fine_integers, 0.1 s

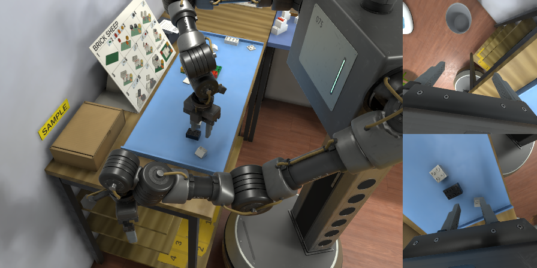R 397 -134 90, 0 -1 -100, -73 68 0, 45. L 638 162 112, 0 0 -100, 0 -100 0, 110. Base. Camera 562 614 927, -14 -65 -75, -98 18 3
39745,-13427,8974,12476,-28809,74,4526,63800,16220,11170,-31404,-9,3,11000,0,0,0

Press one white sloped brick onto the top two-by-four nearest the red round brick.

40170,-10185,6983,10919,-29429,4,4526,63806,16232,11177,-31410,-9,1,11000,-4,0,2
